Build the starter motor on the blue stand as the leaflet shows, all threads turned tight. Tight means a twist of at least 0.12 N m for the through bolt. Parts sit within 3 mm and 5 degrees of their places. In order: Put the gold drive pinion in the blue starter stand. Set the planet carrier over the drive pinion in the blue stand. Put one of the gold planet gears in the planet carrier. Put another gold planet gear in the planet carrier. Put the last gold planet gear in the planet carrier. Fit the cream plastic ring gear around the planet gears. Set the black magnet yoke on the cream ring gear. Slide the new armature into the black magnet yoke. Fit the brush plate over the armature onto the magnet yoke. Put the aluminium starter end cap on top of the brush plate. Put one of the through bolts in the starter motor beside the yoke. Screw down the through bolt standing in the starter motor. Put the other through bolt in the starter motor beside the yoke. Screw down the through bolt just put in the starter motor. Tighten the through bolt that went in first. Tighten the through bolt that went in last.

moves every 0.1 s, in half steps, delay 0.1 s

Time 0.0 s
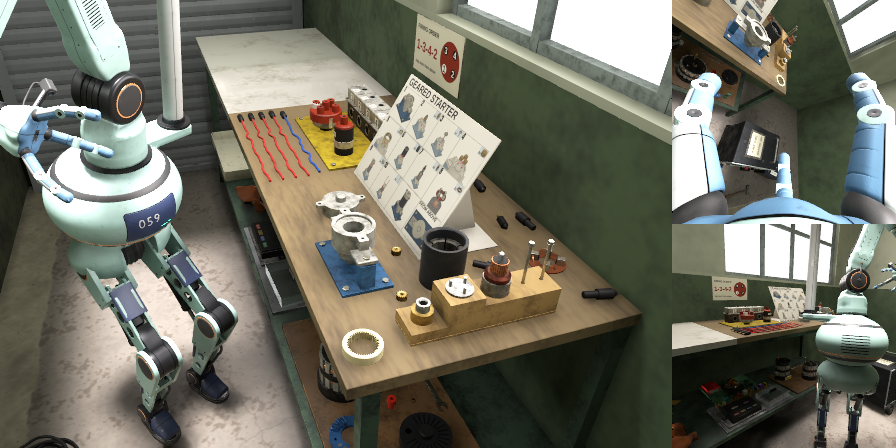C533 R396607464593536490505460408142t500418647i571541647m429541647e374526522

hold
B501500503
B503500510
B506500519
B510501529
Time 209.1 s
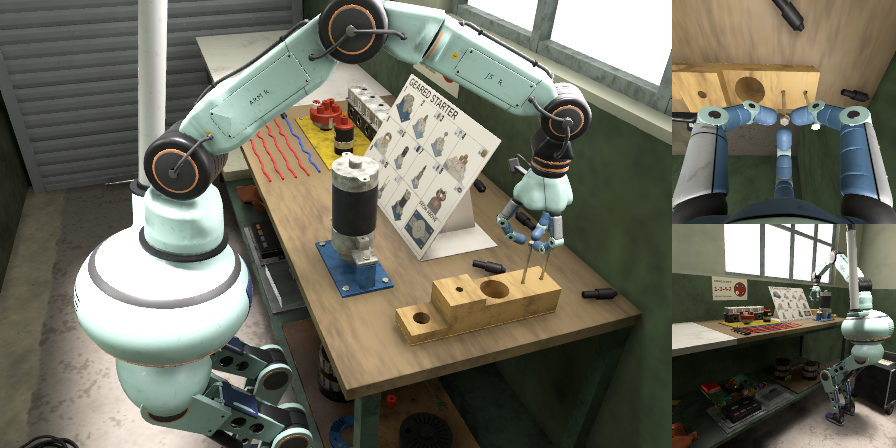C533 R589647456500600500598500481018t500483633i515508633m486508633e508555468

Rt500505500i496498500
Rt500505500i496498500m505497500
Rt500505500i496497500m505497500
Rt500505500i496497500m505497500
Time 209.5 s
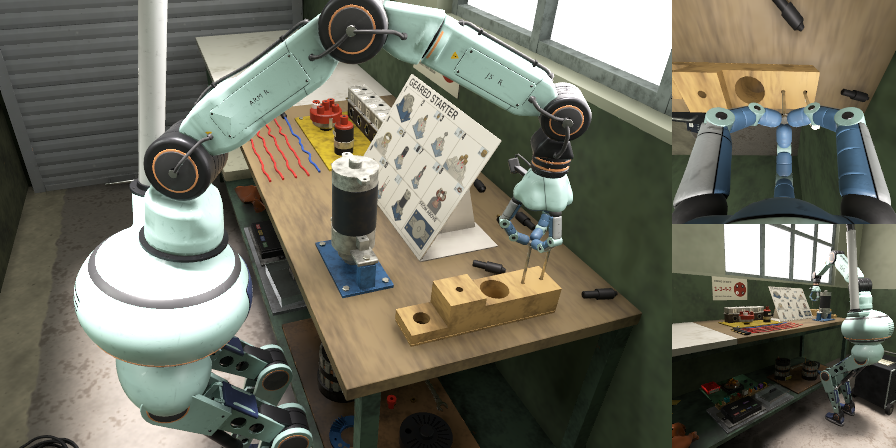C533 R589646456500600500598500481007t500489633i511506633m491506633e508555468

Rt500503497i495497496m505497495
hold
hold
Rt500504497i494498496m505497496
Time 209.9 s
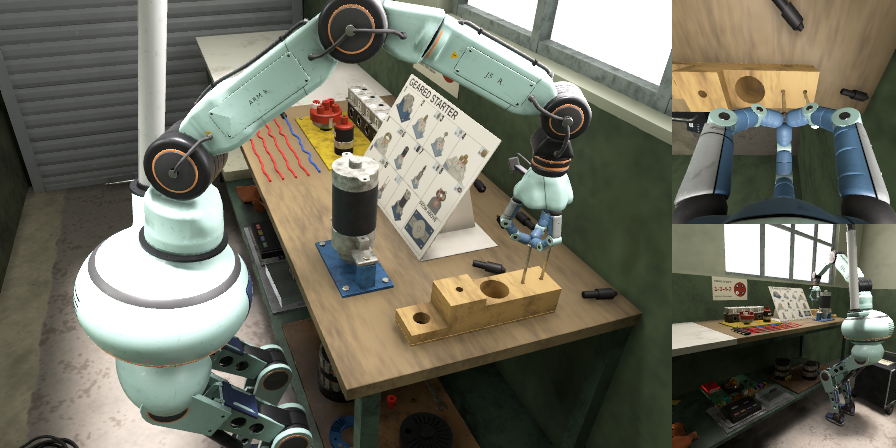C533 R589646456500600500598500481004t500490633i510505633m492505633e508555468

Ri494497496m506497496
Ri493497495m507496495
Rt500505497i492496495
R502498499t500506496i492496494m508495494
R502478499i491496494
R500454500i490495493m510494493
R496426502t500507495i489495492m510494492
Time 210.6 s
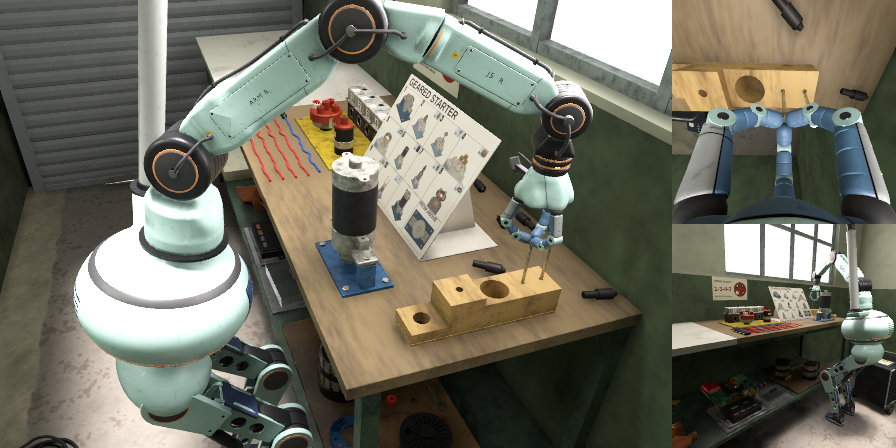C533 R589644456500600500598500481004t500490632i510505633m492505633e508555468

R491408504500494500500
R467406514500472500500t500508494i488494491m512493491
R441412525500450500500
R428428531501440502500t500509493i487493489m513493489
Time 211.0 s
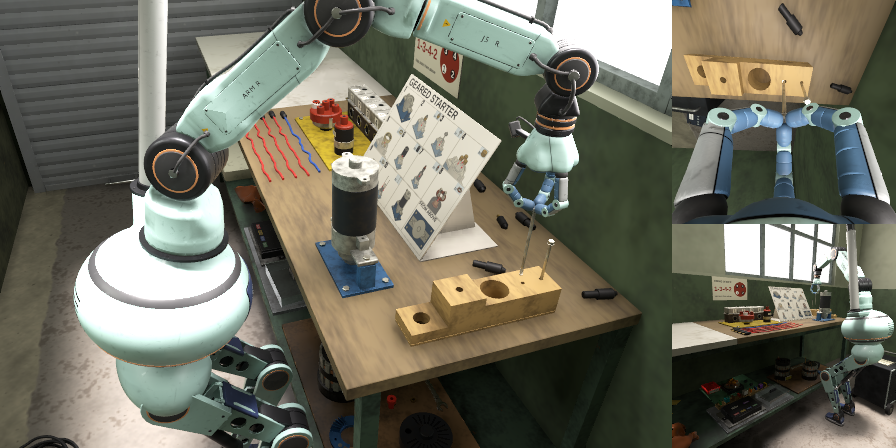C533 R587629457500600500599500486004t500490632i510505633m492505633e501547469

R428442529501436502500t500510493i486493489
R429452526499434503500i485493488m514492488
R429456526499434503500t500511492i485492487m515491487
R430460524501436502500i484492487m515491486
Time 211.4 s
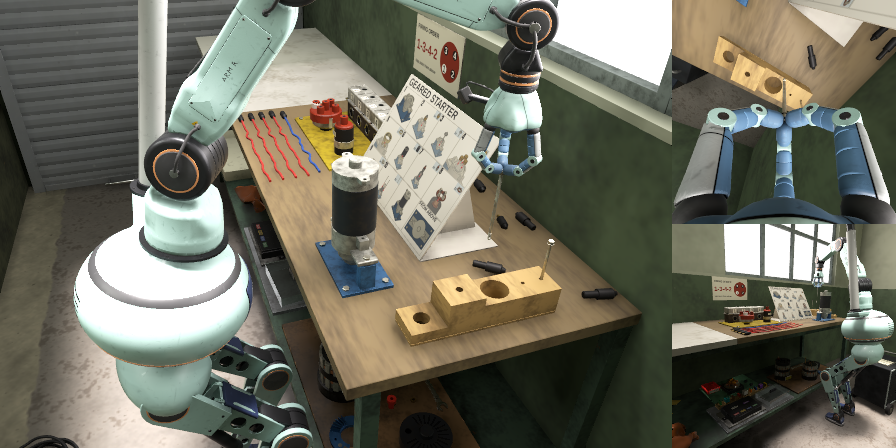C533 R570613464500600500593500537004t500490633i510505633m492505633e485534473

R431462521502436504500t500512491i484491486m516491485
R432462518500436504500i483491485m517490485
R434462518499436503500
R431460517501436502500t500513490i482490484m518490483
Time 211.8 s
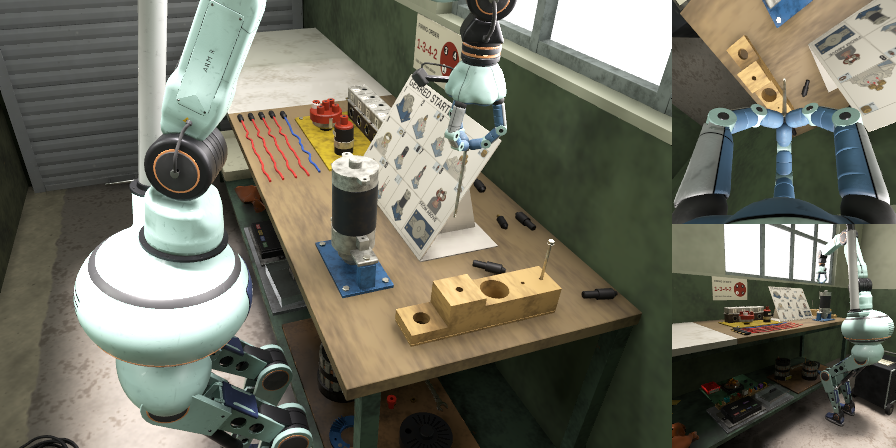C533 R554604468499600500565501576004t500490633i510505633m492505633e470527476

R428458516501436502500
R428458514499438503500t500514489i481490482m519489481
R423456513499436503500
R420456512500438504500t500515488i480489481m520488480
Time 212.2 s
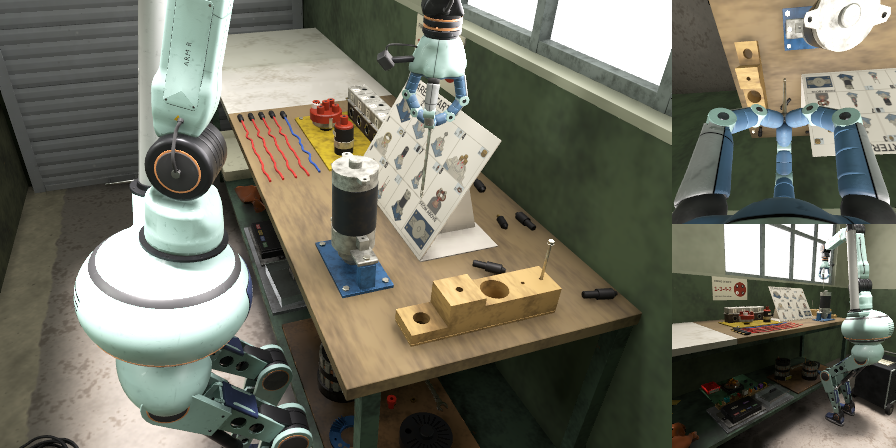C533 R539595472499600499521501598004t500490633i510505633m492505633e454522478

R418456511499440503500i479489480m520488479
R421462510499450503500
R427472507501462502500t500516487i478488479m522487478
R454490505501480502500t500516486i478488478m522487477
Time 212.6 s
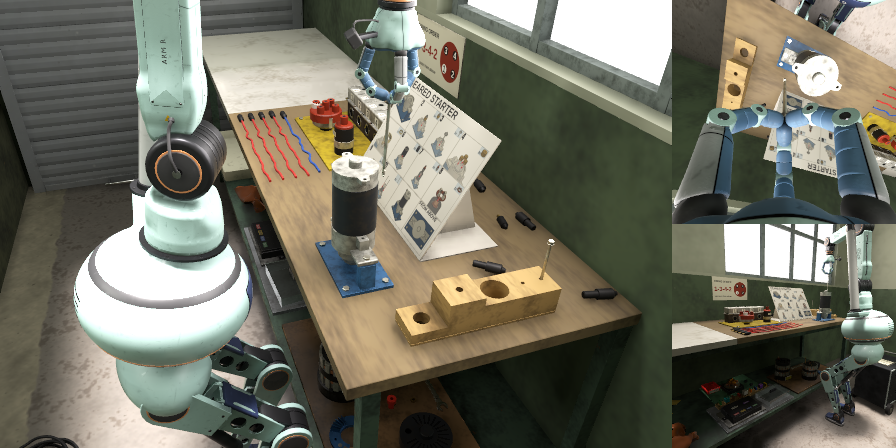C533 R521586474498600498477502597004t500490633i510505633m492505633e436520479

R477506503
R494510502
R500506500
hold
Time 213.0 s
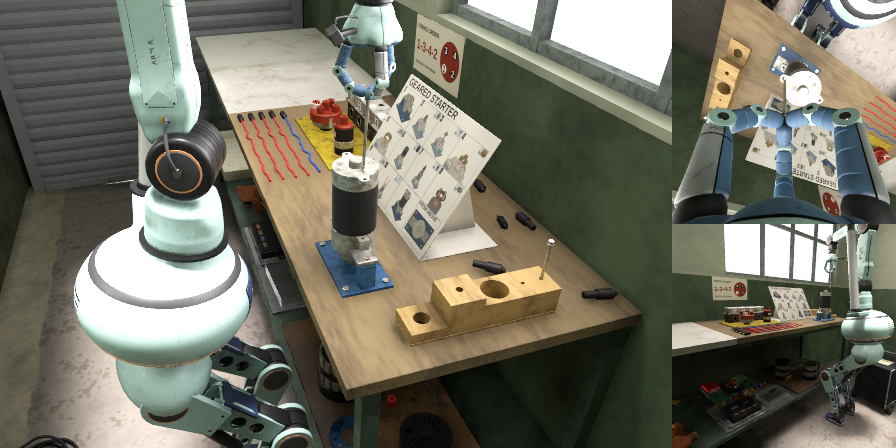C533 R514586475498600498469501595004t500490632i510505633m492505633e429521479

hold
hold
R500502500
R498506496501500497500
R498508494505500496500
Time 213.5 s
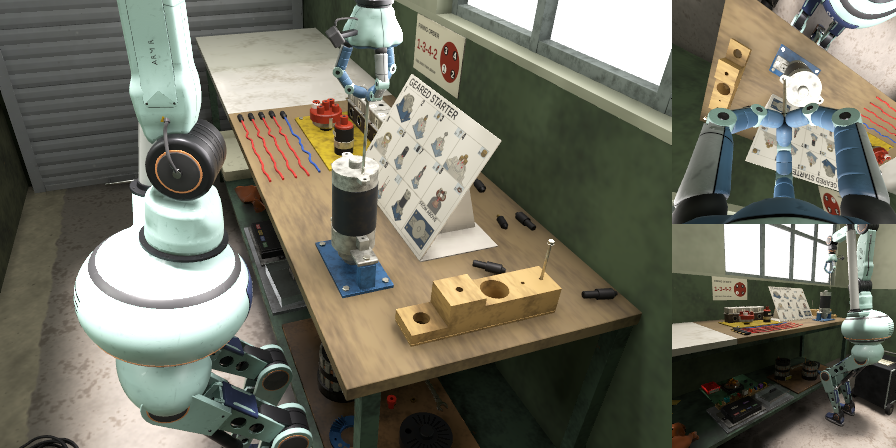C533 R514586475498600498469501595004t500490632i510505633m492505633e429521479

R496508495504500494500
R497506497502500495500
R497508499
R501510497
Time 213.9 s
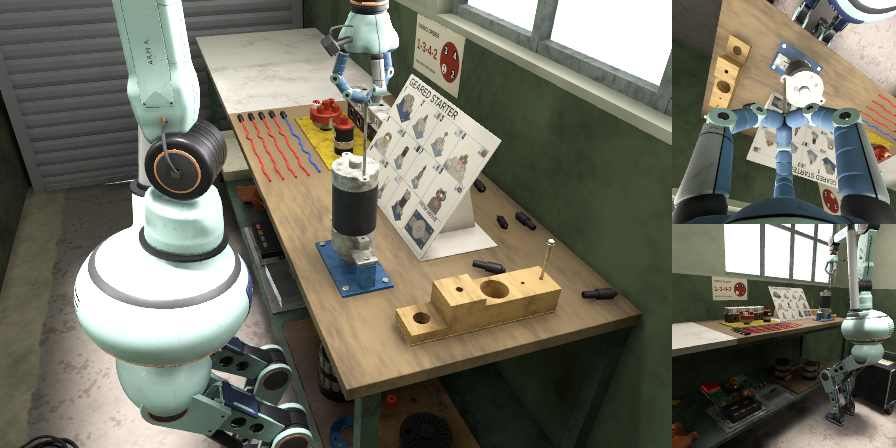C533 R513588474502600501469500595004t500490632i510505633m492505633e427521480

R502510499
R500506500
hold
hold
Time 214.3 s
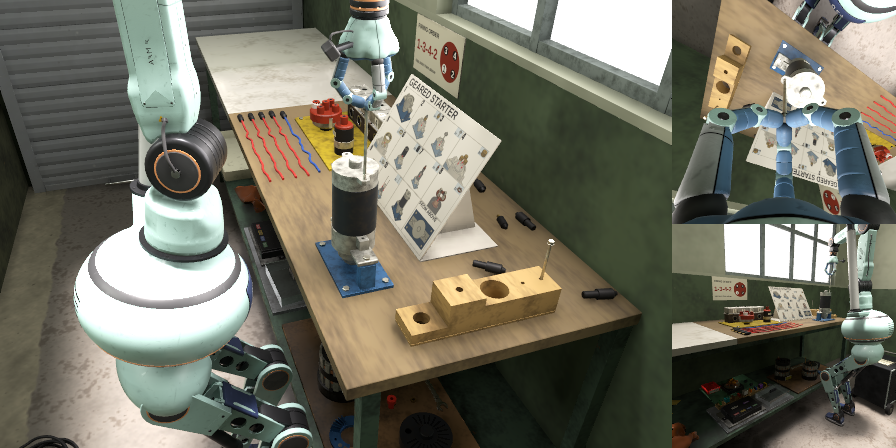C533 R514590474502600501469500595004t500490632i510505633m492505633e427521480

hold
R500516500t500517486i477488477m522487476
R500534500
R500550500
R500562500
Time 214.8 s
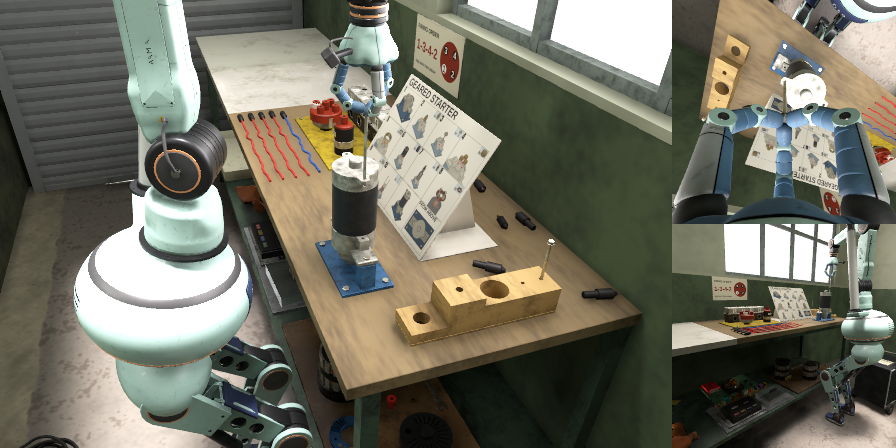C533 R514592474502600501469500595004t500490632i510506633m492505633e427521480

R498570501
R498570501
R500568500
R500562500
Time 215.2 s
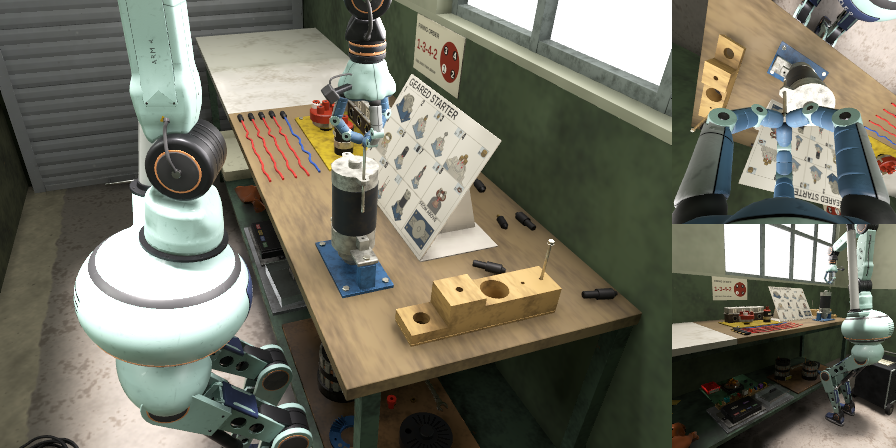C533 R513606474501600501469500595004t500490633i510506633m492505633e430520479

R500546500
R498530501
R498516501
R500508500
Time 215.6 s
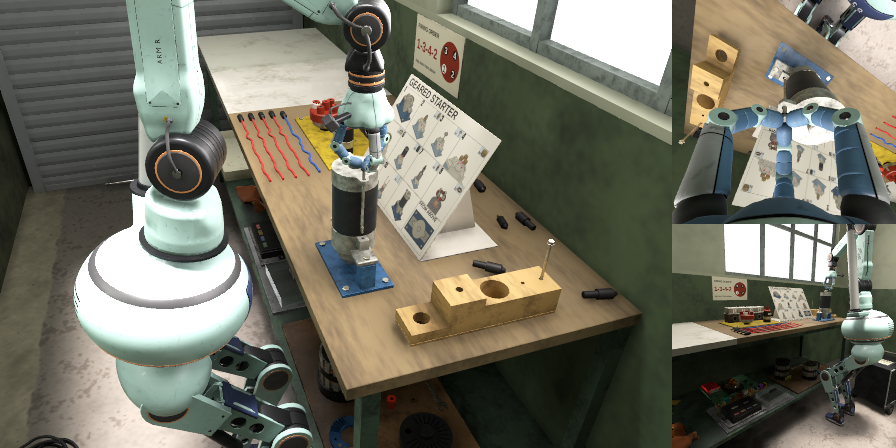C533 R513619474501600501469500595004t500490633i510506633m492505633e434520479

R500504500
R500504500
hold
hold
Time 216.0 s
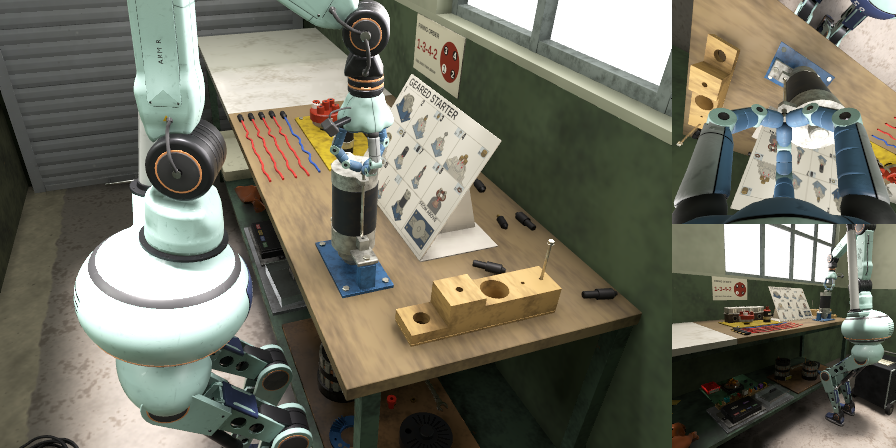C533 R513620474502600501469500595004t500490633i510506633m492505633e435520479

hold
R500502500501500497500
R500508500
R500510500499500498500
R500508500
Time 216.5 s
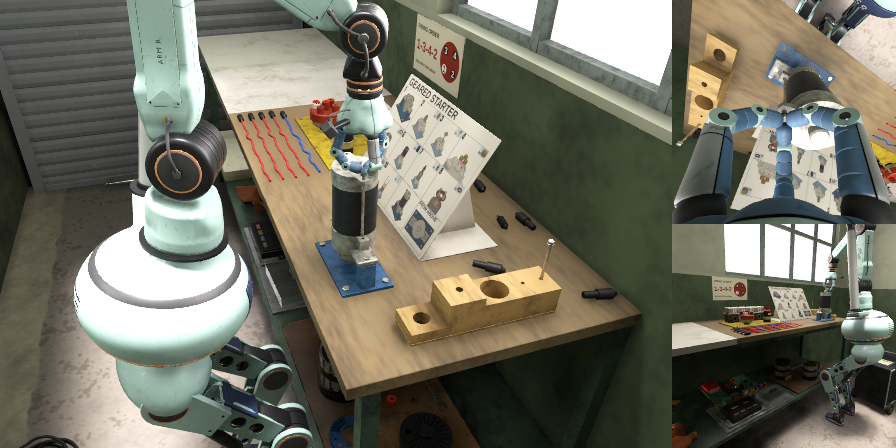C533 R513621474503600501469500595004t500490633i510506633m492505633e434520479

hold
R500502500
hold
hold
R500502500501548502500
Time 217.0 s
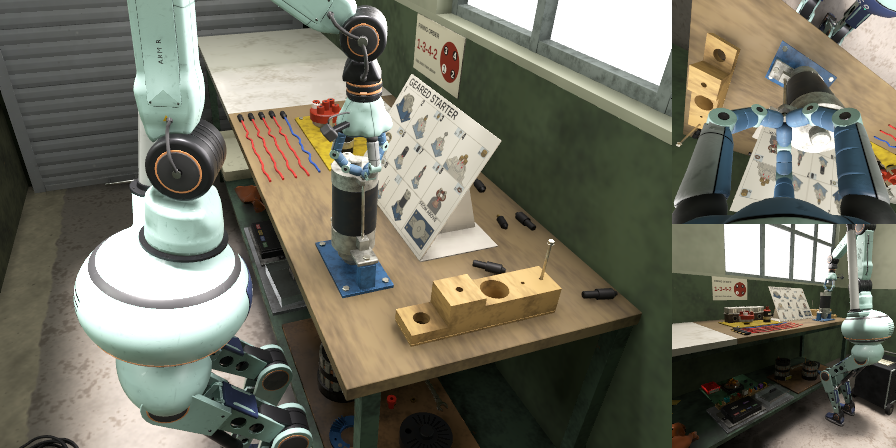C533 R513622474503600501469500595004t500490632i510506632m492505633e435520479

R501502502501596506500
R501502502502614506500
R501502502501614502500
R496502502501616502500i478487478m523487476
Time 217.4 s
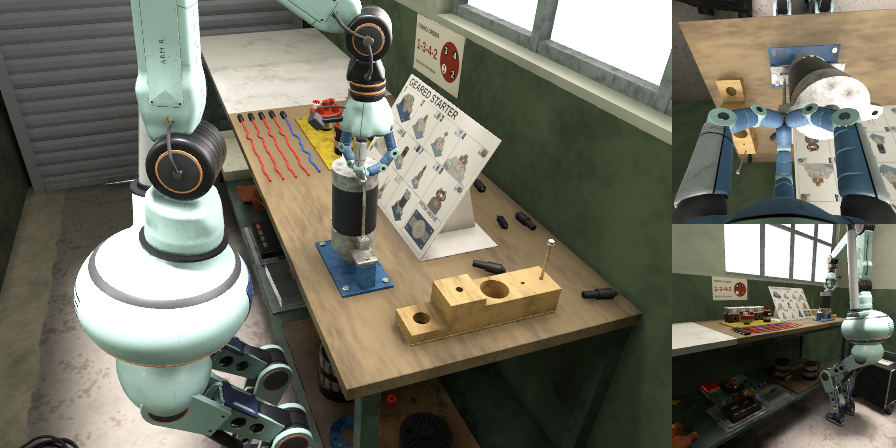C533 R514622474501600500525500597004t500490633i509505632m491505633e436520479

R496502502500618500500
R498502501502618499500
R498502501502618499500
R499502503500616500500
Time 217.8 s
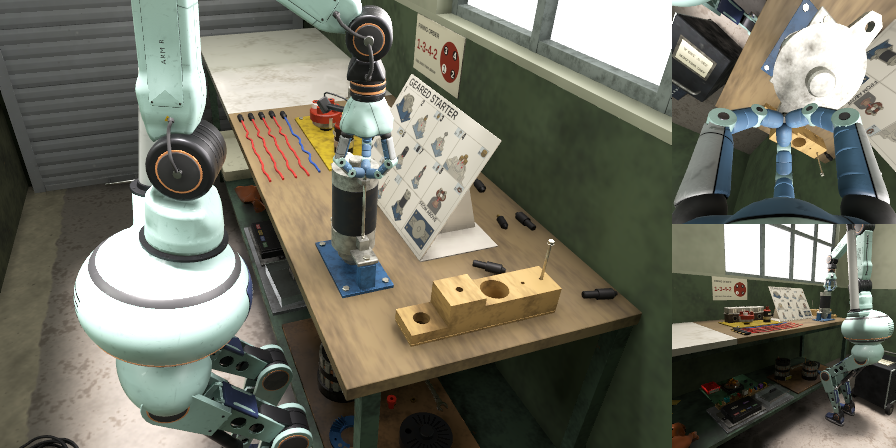C533 R514622474500600500594500533004t500490633i509505632m491505633e437520478

R499502503500616500500
R498502501502616499500
R498502501502616499500
R498502501502616499500
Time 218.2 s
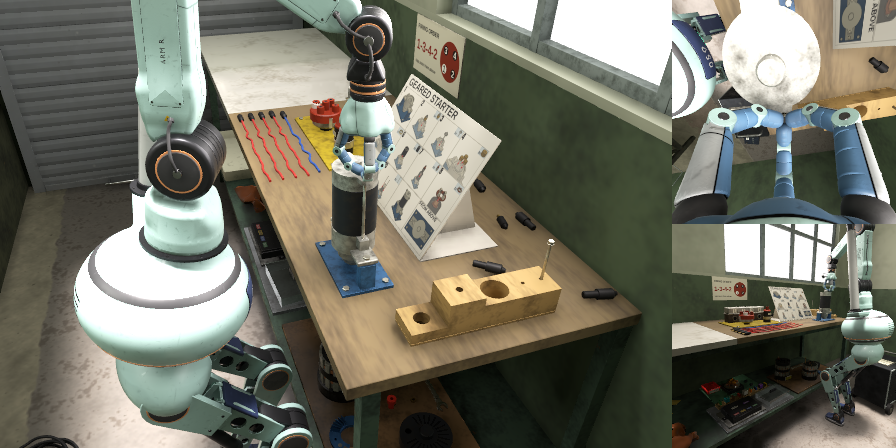C533 R514622474500600500591500458004t500490633i509505632m491505633e437520478

R498502501500616500500
R498502501500614500500
R498502501502616499500
R498502501502616499500
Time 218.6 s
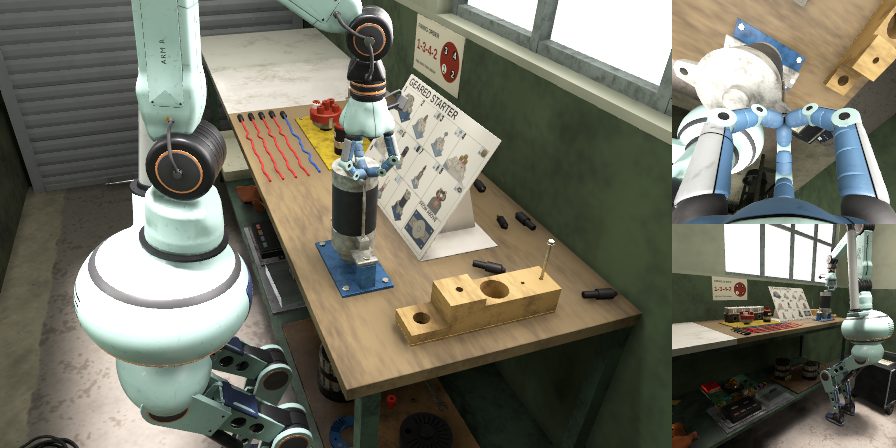C533 R514622474500600500516500401004t500490633i509505633m491505633e437520478

R498502501500618500500
R498502501500616500500
R498502501500616500500
R498502501500616500500
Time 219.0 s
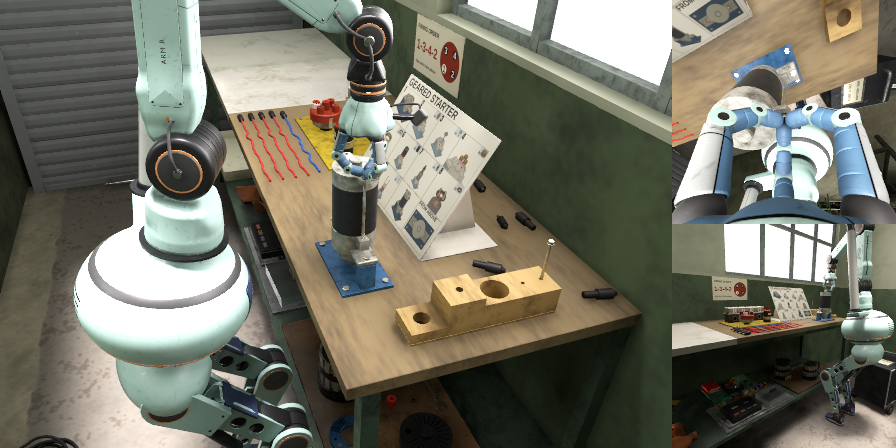C533 R514622474500600500434500425004t500490633i509505633m492505633e437520478

R498502501500606500500t500513489i482490484m518489483
R498500501500568500500t500505497i493496495m507496495
R498498501500524500500t500499500i501500500m499500500
R498496501t500497500i503502500m497502500
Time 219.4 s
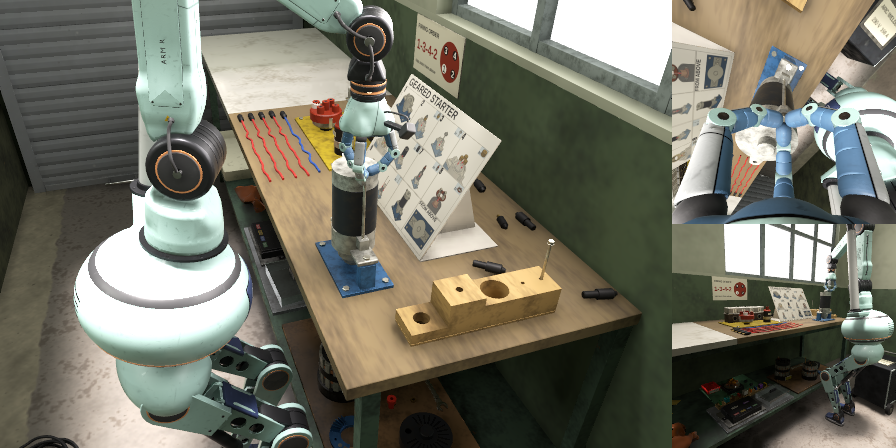C533 R514622474500600500403500477004t500490633i509505633m492505633e437520478

R498492501500492500500t500495500i504503500m496503500
R500492500500452500500i503502500m495503500
R500498500500410500500t500498500m497502500
R500500500500390500500
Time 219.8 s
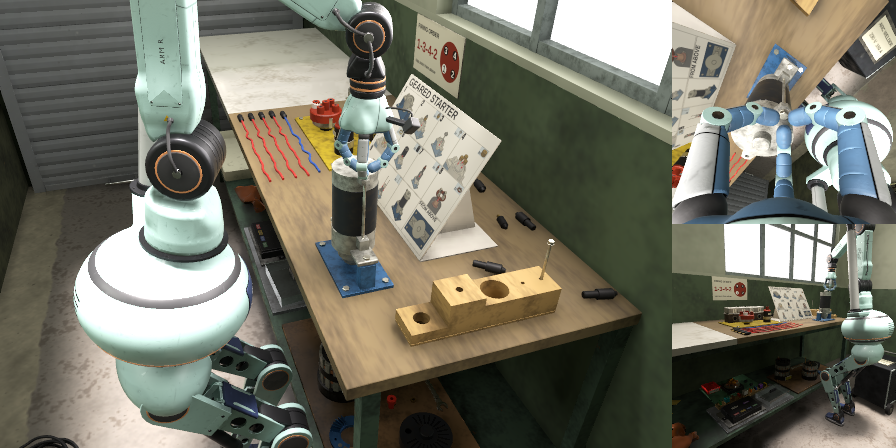C533 R514621474500600500411500454013t500485633i513507633m488507633e436520479

R500500500500384500500
R500500500500384500500
R500500500500384500500
R500500500500386500500
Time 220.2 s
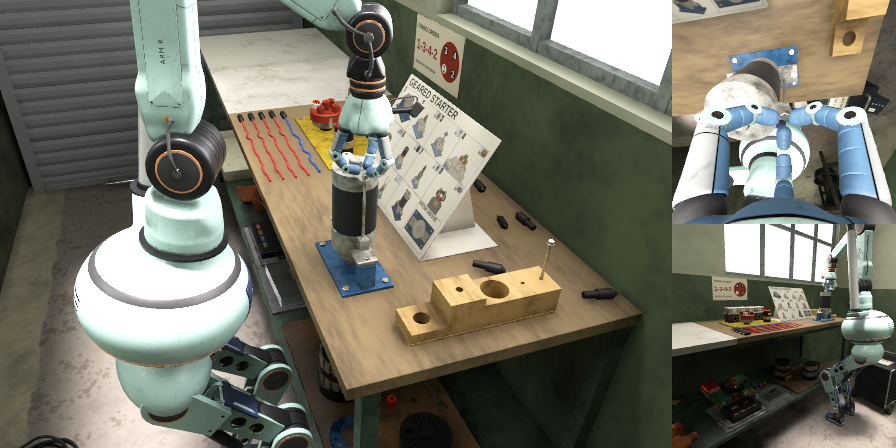C533 R514621474500600500478500403014t500485633i513507632m487508633e436520479

R500500500500386500500
R500500500500384500500
R500500500500384500500
R500500500500386500500m501500499
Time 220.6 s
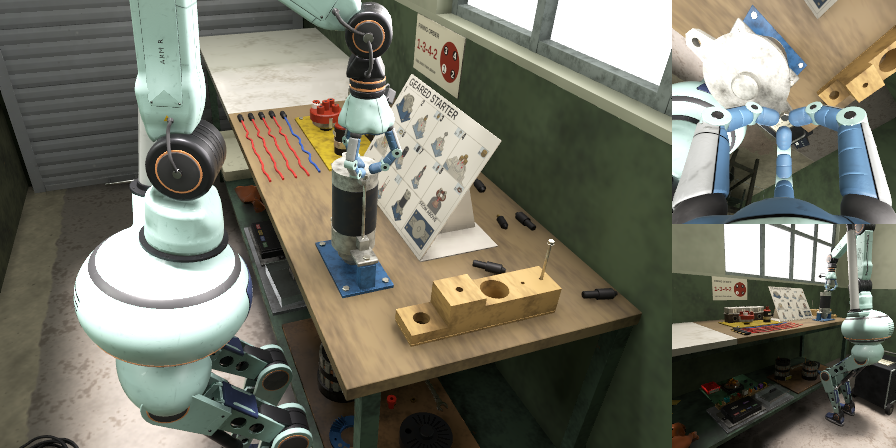C533 R514621474500600500561500421014t500485633i513507632m487508633e436520479

R500500500498388501500
R500500500498384501500
R500500500500386500500
R500500500500386500500
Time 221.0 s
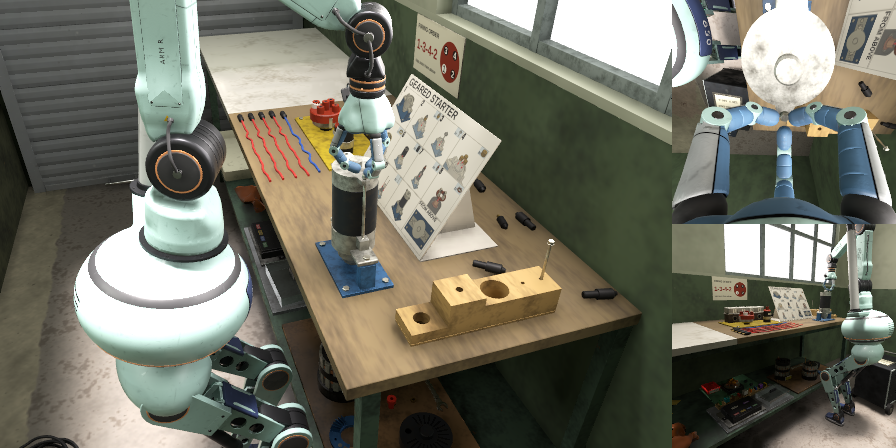C533 R514621474500600500600500494013t500485633i513507632m487508632e436520478

R500500500500384500500
R500502500500382500500
R500502500498384501500
R500500500498384501500
